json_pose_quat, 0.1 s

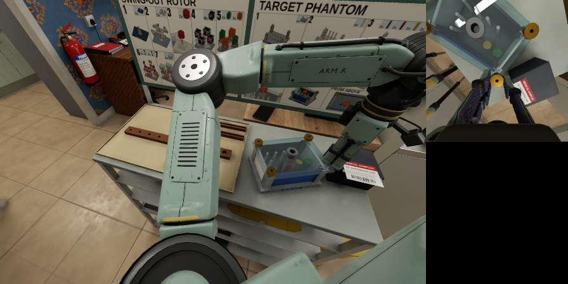R 348 -439 1001, 0 0 -100, 34 -94 0, 24. Base. Head -23 47. Camera 229 -31 1347, 63 -27 -73, -39 -92 0
{"arm": {"position": [0.348, -0.439, 1.001], "rotation": [0.001, -0.985, -0.170, 0.000], "gripper": 0.024}, "base": [0.000, 0.000, 0.000], "head": [-0.401, 0.821]}

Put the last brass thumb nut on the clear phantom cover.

{"arm": {"position": [0.347, -0.438, 0.989], "rotation": [0.001, -0.985, -0.170, 0.001], "gripper": 0.015}}
